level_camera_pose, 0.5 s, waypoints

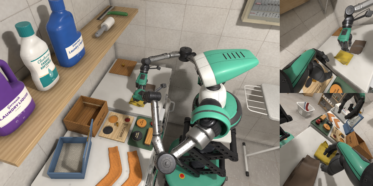R 27 982 1025, -2 100 -4, -27 -4 -96, 32, tips 15 23 124, 24 70 126, 6 70 125, -10 41 66, -21 39 59. L 11 862 815, 0 97 24, 69 18 -71, 36, tips 15 -21 124, 24 -72 126, 7 -72 125, -10 -41 66, -21 -39 60. Base. Camera 1043, 0 70 71, 100 0 0
R507745506498600496473496404032t500500500i500500500m500500500r500500500l500500500 L503716454500597524569518429036t500500500i500500500m500500500r500500500l500500500 B500500500

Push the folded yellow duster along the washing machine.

R499750501498600495474495404027t500502501i500499500m500499501r500499500 L503715454500597524569518429036l499500499
